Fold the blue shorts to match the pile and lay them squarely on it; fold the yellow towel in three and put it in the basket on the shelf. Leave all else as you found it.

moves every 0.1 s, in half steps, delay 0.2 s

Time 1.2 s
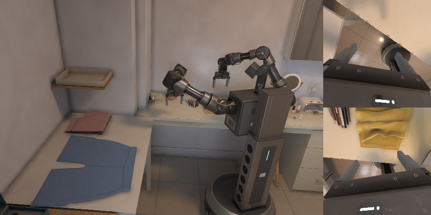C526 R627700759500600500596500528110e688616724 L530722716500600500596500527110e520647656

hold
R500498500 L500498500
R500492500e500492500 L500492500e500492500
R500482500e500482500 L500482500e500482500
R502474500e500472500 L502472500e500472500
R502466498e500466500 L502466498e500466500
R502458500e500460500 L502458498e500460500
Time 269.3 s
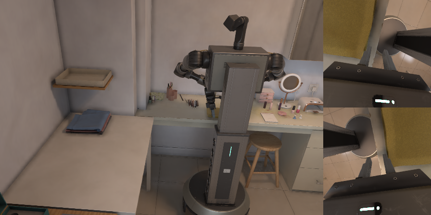C526 R661748718476597493504508600033e733659746 L613748721524597491496492400033e543663756

R502496540506500500500 L502496540504500500500
R503500556508500500500e503476510 L503500554506500500500
R505500564506500498500e503476512 L503500564506500500500
R505500568506500498500e503478510 L505500568506500498500
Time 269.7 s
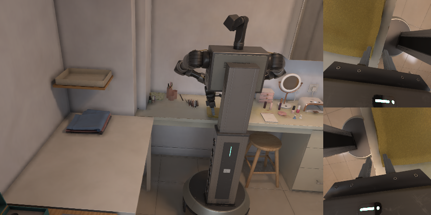C526 R661747726476597497503504600033e734656747 L613747729524597495496496400033e543659758

R503502564506500500500e504484506 L503500564506500498500
R503506556 L503506558506500500500
R504512546502500500500 L502512546
R502518534 L502520534
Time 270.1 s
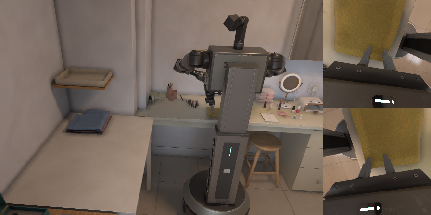C526 R662748739476597500503501600033e734652749 L614748742525597499496500400033e542656759

R501524524 L501524524
R499522514 L501522512
R500518504 L500518504
R500514498 L500514500
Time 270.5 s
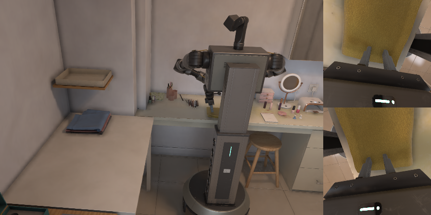C526 R662752745476597500503501600033e733653749 L614752747524597499496500400033e542658758

R502512498 L500512498
R500508500
hold
hold
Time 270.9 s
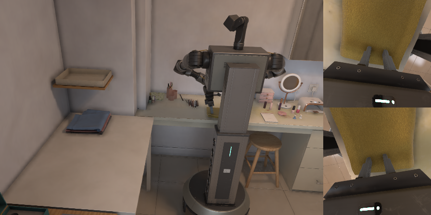C526 R662754745476597500503500600033e733655748 L614754747524597499496500400033e542659758

hold
R500500494 L500502494
R499500488 L499502488
R499500482 L499500482
R499500480 L497500480
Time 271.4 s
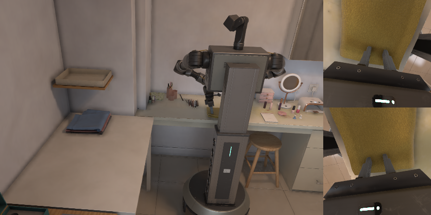C526 R662754744476597500503500600033e733655748 L614754746524597499496500400033e542660758

R499502476 L497500476
R499502472 L497500474
R497500470 L499500472e502504498
R497500470 L500502468e502504498
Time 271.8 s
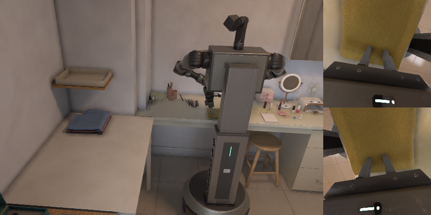C526 R662754739476597501503500600033e734657747 L614754742524597499496500400033e541661757

R498500468 L500502468
R498502468 L498500468
R497502470 L497500470
R497500472e498506498 L497500472
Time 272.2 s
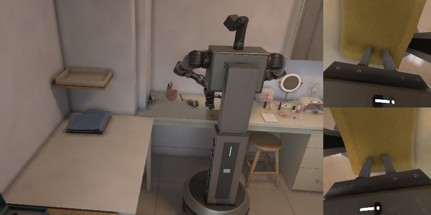C526 R662754733476597501503500600033e734659745 L614754736524597499496500400033e542662756

R499500476e498504498 L499502476
R499500478e498506498 L499500478
R499502480 L499500480
R499502484 L499500486
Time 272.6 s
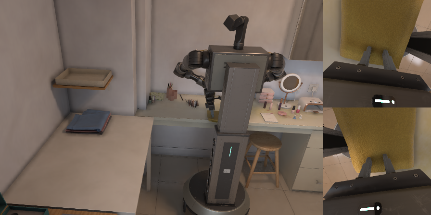C526 R661754728476597501503500600033e734660745 L613754730524597499496500400033e542664755

L500502492
hold
hold
hold
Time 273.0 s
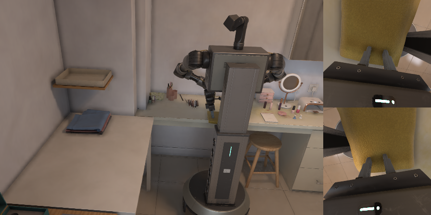C526 R661754726476597501503500600033e734661744 L613754728524597499496500400033e542665755

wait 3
R500492498 L500490500
R500482498 L500480498
R500470500 L500470500
R500464502 L500466500
R500462502 L500462500
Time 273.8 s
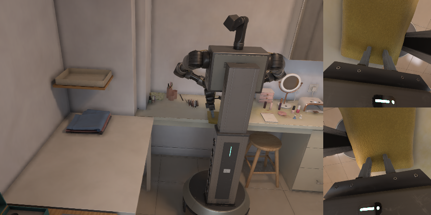C526 R661752725476597500503500600033e734659745 L613752728524597499496500400033e543663756

R500464500 L500464498
R500468500 L500468500
R500474500 L502474500
L500486500
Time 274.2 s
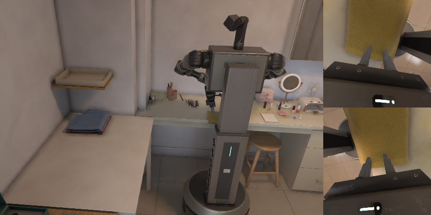C526 R661744726476597501503500600033e733654748 L613744728524597499496500400033e544658759

R500496498
hold
L500500500
hold
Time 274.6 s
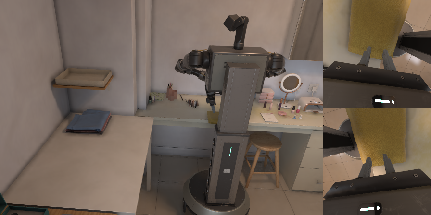C526 R661742726476597500503500600033e733653749 L613742728524597499496500400033e544657759

B499500502
B497500509
B494500519
B490500530
R496498500 B487500539
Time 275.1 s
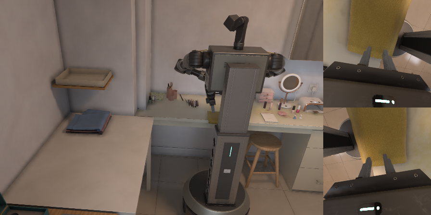C526 R660742725476597500501501600033e731653750 L612742727524597500499500400033e542657756

B484499547
B481499556
B478499563
B477499568
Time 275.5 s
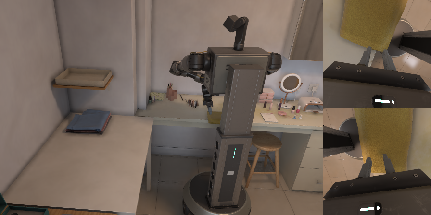C526 R650742723476597496487501599033e717653757 L602742718524597503512500401033e529657737

B475498574
L498500498 B473498579
B472498581
R500500498 B472498582
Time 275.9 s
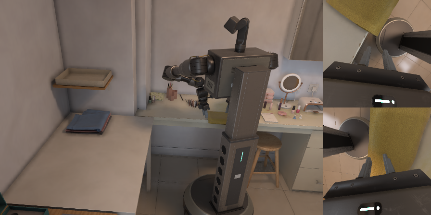C526 R636742717478597491466501594033e694653764 L590742701523597508533500406033e515657705

R500500498 B472498582
B471498582
B472498579
B474498577
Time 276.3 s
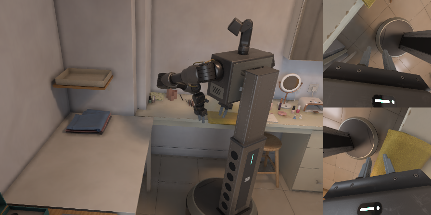C526 R622742705480597486445500583033e667653766 L582742680520597513555500416033e508657665

B476498572
B478498565
B479498558
L502500502 B482499550
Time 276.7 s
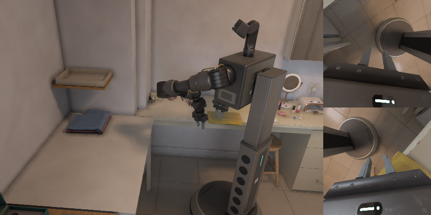C526 R613742693484597483428500569033e643653762 L578742659517597518572500430033e509657629

B485499541
R502500502 B489499533
L500500502 B492499525
B495499515
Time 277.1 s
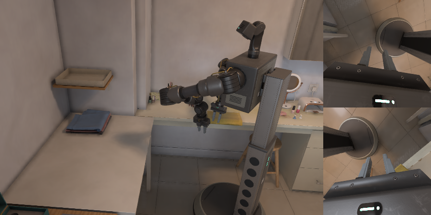C526 R609742685486597481420500560033e630653757 L579742647514597520580500440033e515657608

L500500502 B497499505
B496499494
B492500483
B486500471
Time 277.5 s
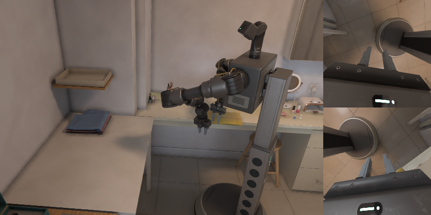C526 R609742683487597480418500558033e628653756 L580742644514597520581500442033e516657604

R504498500 L504498500e500496504 B481500460
R506498500 L504498500e500494506 B476501449
B472501440
B468502433
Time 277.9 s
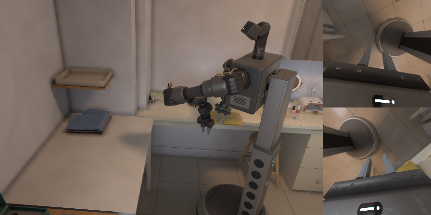C526 R622742682485597482425501566033e650653752 L589742647516597518575500434033e522656613

B465502426
B462503420
B460503418
L502500500 B459503416
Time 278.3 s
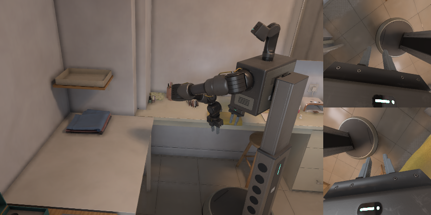C526 R648742677481597485440501580033e689653740 L609742649519597515560500420033e536656630

B459503416
B459504417
B460503419
R500500498 B463503425
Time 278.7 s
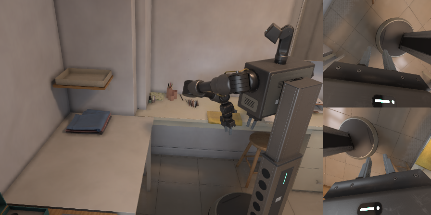C526 R676742663478597490461500592033e731653714 L631742645522597509539500408033e556656645

B466503431
B469503438
B473502447
L498500500 B478502458
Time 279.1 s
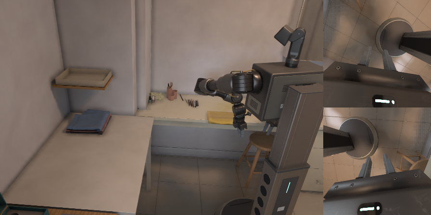C526 R698742646476597495481500598033e762653685 L650742638524597505518500402033e576656654

L496500500 B483501467
R496500502 B487501477
B493501487
hold
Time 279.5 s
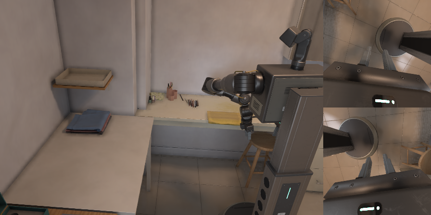C526 R707742635476597498492500600033e775653667 L658742633524597502508500400033e587656656

hold
hold
hold
hold
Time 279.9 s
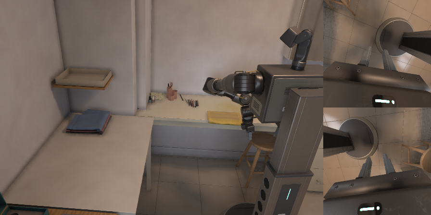C526 R707742635476597498492500600033e775653666 L659742633524597502507500400033e587656656

B500500500
R500508500e500510500 L500510500e500510500
R500526500e500526500 L500526500e500526500
R500542500e500540500 L500540500e500540500
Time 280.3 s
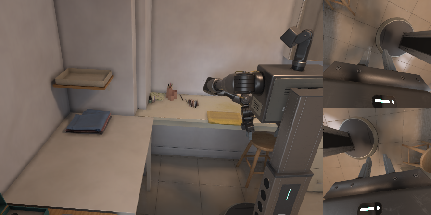C526 R707742635476597498492500600033e775654666 L659742632524597502507500400033e587657656

R500550500e500548498 L500548500e498548498
R500546500e502546498 L500548500e498546498
R500538500e500540502 L500538500e500540502
R500522500e498524504 L500520500e502522504
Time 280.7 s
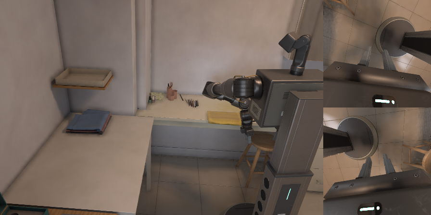C526 R707752635476597498492500600033e776663666 L659752632524597502507500400033e587666655

L500506500
hold
hold
hold
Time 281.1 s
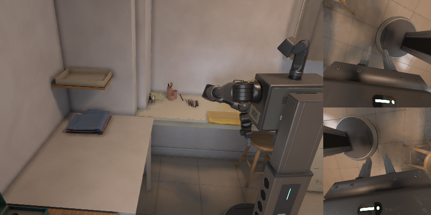C526 R707754635476597498492500600033e775666666 L659754633524597502507500400033e587669656

R500500500
R498500504502500502540 L498500504502500500540
R491500516506498506540 L491500516506498496540
R485500525511494513540 L483500527510498493540
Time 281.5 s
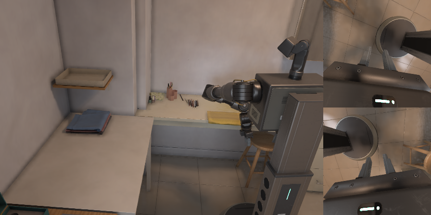C526 R707754635476597498492500600033e776666666 L659754633524597502507501400033e587669656

R480500533515494517539 L478500535512496493539
R478500537517494517500 L478500539514496493500
R476502539517494517500 L478500541516496491500
R476502541519494519500 L476502541518494491500
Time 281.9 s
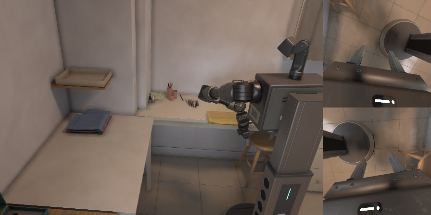C526 R703755641466594506489490599074e783668661 L655754639529595511510508401075e578669652

R474500543523494521500 L474502545520492493500
R474500545525496521500 L474500547522492493500
R472500547527496519500 L474500549524490495500e450512459
R471502551529496519500 L469502551526488497500e454514460
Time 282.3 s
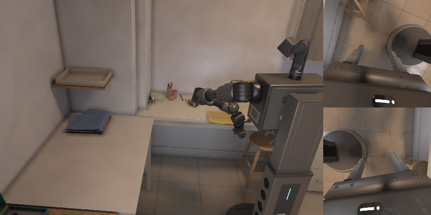C526 R698755650454587517487474596074e791673653 L650755648533591525515521403075e566672645

R469500551531498520500 L469502553528488499500
R469500553533498518500e506540464 L469500553530486501500
R469498553535500516500e493540470 L471498553530486505500
R469500553535500516500 L471500553532484508500
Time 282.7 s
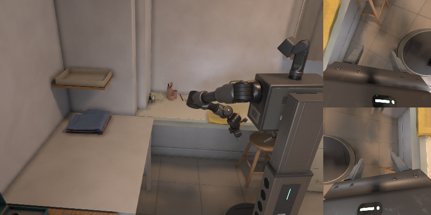C526 R692755660443575533489453588074e794681646 L644755659530584544523539411075e558675636

R472502549535502514500 L471500553532484510500
R472500549535502512500 L472502549531484514500e521540485
R472500545534504510500 L474500549531484516500e540546496
R472500545534504508500 L474500547531484516500e558550501
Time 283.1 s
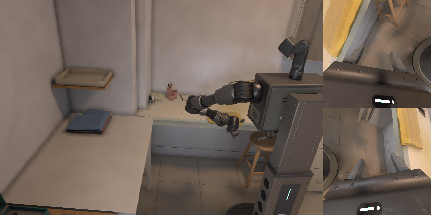C526 R686755671438560550495433574074e790689641 L638755669519575564528558424075e558682631

R474500543532504506500 L474500547531486518500e568552501
R474500541532504504500 L476502545531486520500e572556496
R476500539532504502500 L480502543531486520500e569564481
R476500539530506501500 L482500541531488520500e554572453
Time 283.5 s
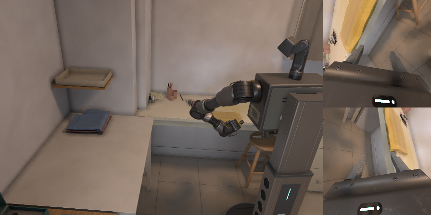C526 R681755680437545563499418557074e782697638 L632755679503561579527576440075e569692631

R478500535528506501500 L482498539529488519500e542576430
R478500533526504499500 L480500537529488519500e540570426
R480500531526504499500 L480500535527490519500e543554440
R482500533524504499500 L482500533527492519500e544542456
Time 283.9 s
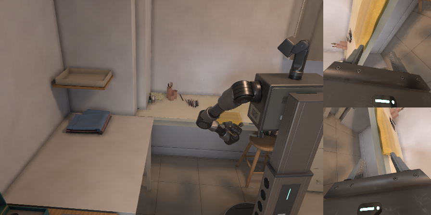C526 R677756687439531573501408540074e773703636 L628755687489544589520589458075e578705620

R482500531522504499500 L486498531525492517500e544532468
R485500527520504499500 L487500527523492517500e545526476
R485500523520504499500 L487498525521494517500e543522480
R487502523518504499500 L489498523519494515500e541520480
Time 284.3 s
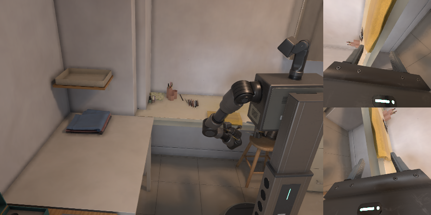C526 R673756693441519578501403524074e764707635 L624756693479526594510596475075e587712612

R487500521518504499500 L491500522517496513500e541518480
R489500519516504499500 L491500520515496511500e537516482
R494500510 L493500512510498508500
R498500504
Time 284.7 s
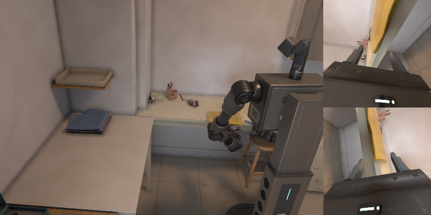C526 R670756698443509582501401512074e756710633 L622755698474512596501599488075e594716609

hold
hold
R496500506 L498502508
R493502512 L495504516
R489504519 L495504522e508502498
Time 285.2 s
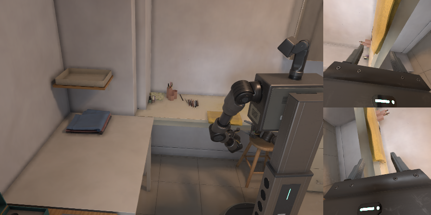C526 R670756699443508582501401511074e755711633 L621756698473510596499599489075e596716608

R487504523 L495504526e510502497
R483504525 L493504528e512502499
R481504527 L492504534e512502503
R480502531 L490506536
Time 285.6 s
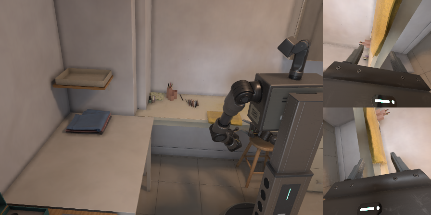C526 R667757703443508582501401511074e751710634 L620756704473510596499599489075e598716608

R480500533 L490504536
R480500531 L490500536
R481502527 L490498534
R481500525 L490500532
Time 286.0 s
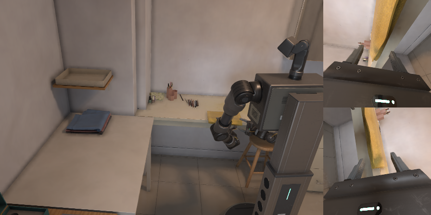C526 R663757709443508582501401511074e745710636 L618757711473510596499599489075e600716611

R483500523 L493500528
R485500519 L495500524
R489500515 L495500520
R494498510
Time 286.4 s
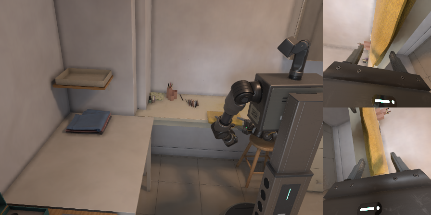C526 R660757714443508582501401511074e739709637 L616757717473510596499599489075e601714614

hold
hold
hold
R500500500500500500494 L500500500500500500494
hold
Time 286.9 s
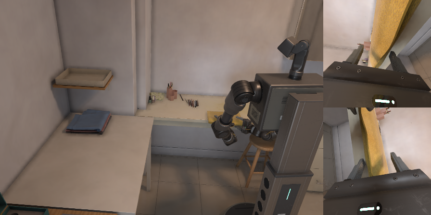C526 R659757715443508582501401511074e738709637 L616757718473510596499599489075e602714615

L500498500500500500494
R500500500500500500494 L500498500500500500494
hold
R500500498500500500494 L500500500500500500494
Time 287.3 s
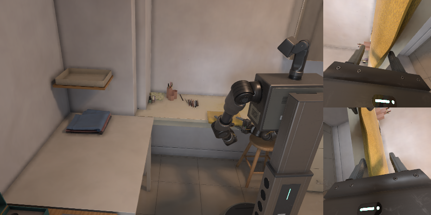C526 R659757715443508582501401511065e738709637 L616757718473510596499599489063e602714615

hold
R502500500500500500494 L500500500500500500494
hold
R500500500500500500494 L500500500500500500494
